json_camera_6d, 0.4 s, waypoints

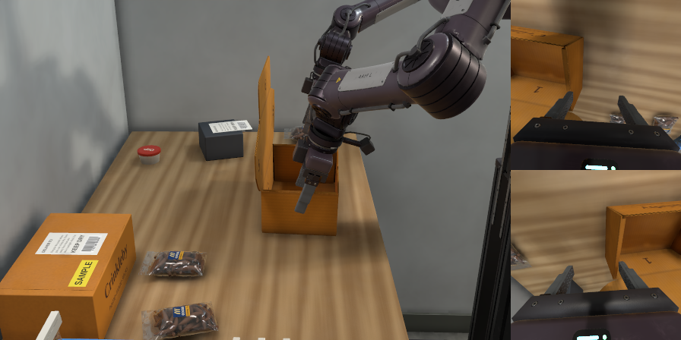R 135 -118 1621, -31 89 32, -8 32 -95, 84. L 95 49 1284, -28 80 52, -8 53 -85, 84. Base. Camera 1501, -2 -91 -42
{"right": {"position": [0.135, -0.118, 1.621], "rotation": [0.947, 0.319, 0.027, -0.080, 0.316, -0.945], "gripper": 0.084}, "left": {"position": [0.095, 0.049, 1.284], "rotation": [0.956, 0.280, 0.087, -0.077, 0.526, -0.847], "gripper": 0.084}, "base": [0.000, 0.000, 0.000]}

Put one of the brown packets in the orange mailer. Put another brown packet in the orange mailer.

{"right": {"position": [0.144, -0.166, 1.744], "rotation": [0.987, 0.162, 0.008, -0.061, 0.421, -0.905], "gripper": 0.084}, "left": {"position": [0.052, 0.089, 1.164], "rotation": [0.971, 0.198, 0.133, 0.013, 0.515, -0.857], "gripper": 0.084}, "base": [0.000, 0.000, 0.000]}
